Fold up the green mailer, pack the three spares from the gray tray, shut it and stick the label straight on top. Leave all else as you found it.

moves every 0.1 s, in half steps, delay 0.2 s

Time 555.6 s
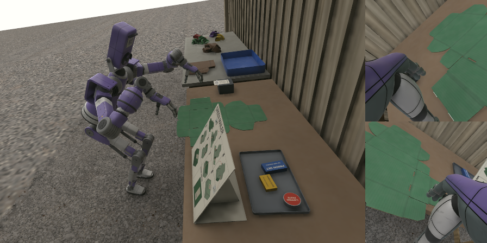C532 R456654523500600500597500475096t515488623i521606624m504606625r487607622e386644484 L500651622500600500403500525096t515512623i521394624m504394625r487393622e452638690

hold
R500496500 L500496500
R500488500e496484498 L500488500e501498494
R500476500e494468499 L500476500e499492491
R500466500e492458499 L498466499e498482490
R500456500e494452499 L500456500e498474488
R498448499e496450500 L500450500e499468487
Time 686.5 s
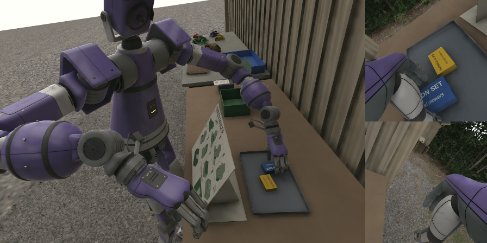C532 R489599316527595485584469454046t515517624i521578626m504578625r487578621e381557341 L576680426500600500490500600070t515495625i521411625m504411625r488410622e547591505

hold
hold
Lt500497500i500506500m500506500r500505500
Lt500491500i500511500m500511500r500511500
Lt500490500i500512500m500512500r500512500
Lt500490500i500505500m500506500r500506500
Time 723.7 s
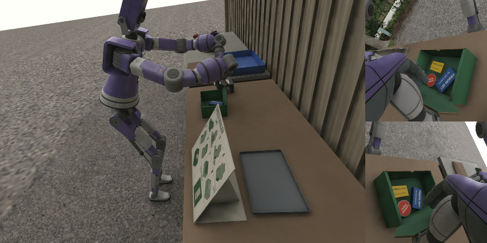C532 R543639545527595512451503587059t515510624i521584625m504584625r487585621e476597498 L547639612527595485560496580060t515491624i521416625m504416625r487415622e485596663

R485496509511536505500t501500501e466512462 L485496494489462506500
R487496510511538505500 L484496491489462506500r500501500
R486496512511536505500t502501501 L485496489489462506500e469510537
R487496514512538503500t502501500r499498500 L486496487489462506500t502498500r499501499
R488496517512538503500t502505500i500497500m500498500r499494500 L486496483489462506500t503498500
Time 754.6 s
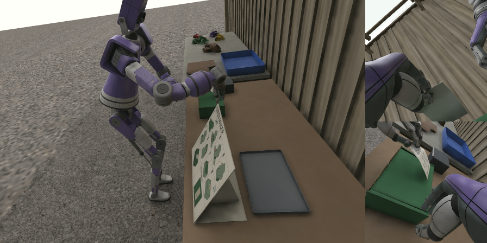C532 R533651539500600500524500597029t515525624i521569626m504569625r487570621e463608488 L516646583595531498469595506000t515458623i522447625m504447624r488453621e445641658

R514512534 L497538472500502511500
R513512536500498500500 L493538491499500517500
R513512536 L492534499500500522500
R514512534 L493530501501500524500
R508508521 L496516500502500516500
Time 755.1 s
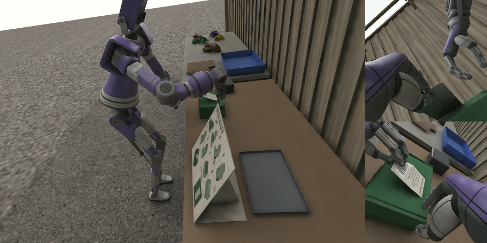C532 R536654544500600500523500597029t515525624i521569626m504569625r487570621e466609493 L515655573594535498465594507000t515458623i520448625m504447624r488453621e444645648

hold
R500500500 L500500500
hold
hold
hold
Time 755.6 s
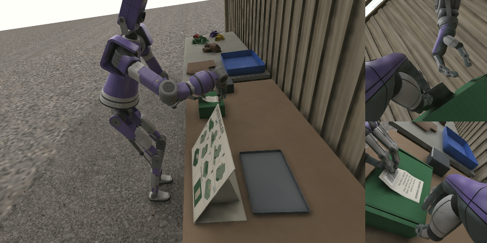C532 R538656550500600500523500597029t515525624i521569626m504569625r487570621e468610497 L513660573589546499454588508000t515458623i520448625m504447624r488453621e442645648

L501502503
R501500498
hold
hold
hold
R497504533 Lt503480491i500514493m501506497r500501499
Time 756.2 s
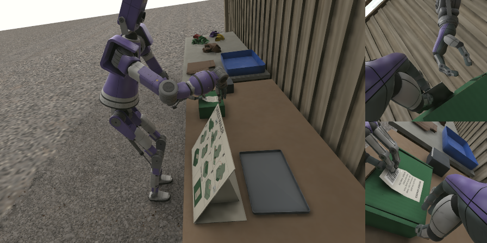C532 R538656550500600500523500597029t515525624i521569626m504569625r487570621e468610497 L513660574589546499454588508000t515458623i520448625m504447624r488453621e442645649

R492508569e512506523 Lt504471485i499520490m501509496r500503499
R488512589 Lt504470484
R490510580 Lm501510495
R490516565 Lm501511494r500499500
R490522550
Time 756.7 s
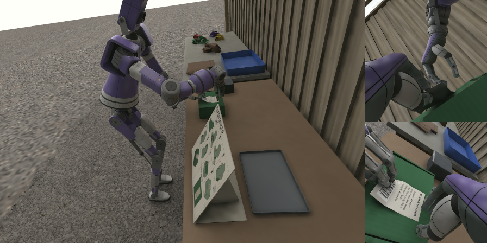C532 R536657563500600500523500597029t515525624i521569626m504569625r487570621e470611501 L513660574589546499454588508000t515457623i522448625m504447625r488455620e442645649

R495522528
R496522514 Lr501502499
R498522506
R497520501
R489516500
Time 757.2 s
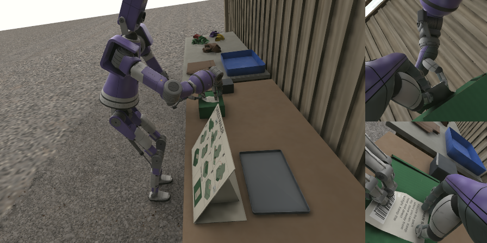C532 R534662572500600500523500597029t515525624i521569626m504569625r487570621e472614507 L513660574589546499454588508000t516457623i522448625m506447625r488455620e442645649

R478516500 L503502499
R470516500m500502501 L504502500i497521489
R466516498 L506500501t503478489i498516492m499508496r500501500
R475516498t502499501 L506500501t501492497i499506498m499503499
R486516496t503498501i501502500m501501501 L506502501t500501500i502500500m500499500r500499500
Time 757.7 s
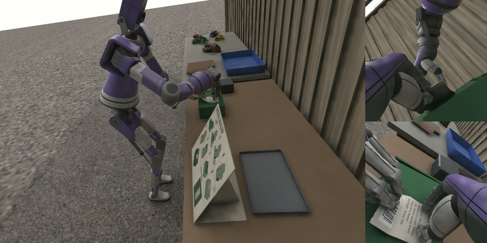C532 R531663573501600501523499597028t513525624i520568625m504569625r487570621e470616505 L513660573589546498454588508000t516457623i521448625m506447625r489455620e442645649

R490516498m501501501 Lt500501500i504499500m501499500
Rt504497501 Lt500502500i501498500m501498500r500499499
Rt505496501 Lt499502500i501498500m501498500r500499499
Lt499506500i501494500m500495500r500494499
Rt505496501i500500501 Lt498509501i500495500m499495500r499485502
